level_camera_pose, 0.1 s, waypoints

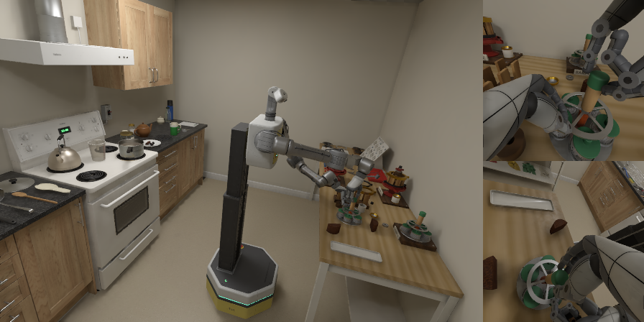R 800 776 1444, 24 96 12, -86 27 -44, 30, tips 14 24 134, 25 71 135, 6 70 136, -11 43 71. L 801 867 1496, 3 76 -65, -100 1 -3, 0, tips 19 -44 118, 20 -56 121, 7 -49 68, -11 -47 60. Base. Camera 1772, 3 37 93, 100 -9 0
R700694611524596512414527456030t500500500i500500500m500500500r500500500 L700717624503576435400501497000t500500500i500500500m500500500r500500500 B500500500

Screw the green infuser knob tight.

R700694611524596512413527458028i500496500m501501500r501500500 L700719624502577436400500498000t499498501i501503498m500501501r500501500
